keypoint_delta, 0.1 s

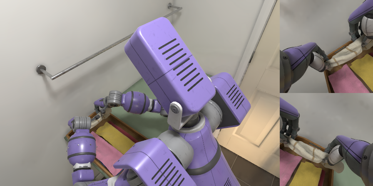R -253 852 750, -13 99 -1, -73 -9 68, 9, tips 13 34 124, 22 58 126, 4 58 127, -12 50 122. L -341 852 639, -2 99 12, 73 10 -68, 1, tips 17 -39 123, 21 -58 126, 3 -53 125, -12 -49 121. Base. Camera 972, -1 68 74, 100 2 0

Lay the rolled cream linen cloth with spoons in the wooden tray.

R496511501492499508505501497t503514496i499490496m500495498r500499500 L494511502497500504504500498t499490497i500507497m500503499r500500500 B500500500
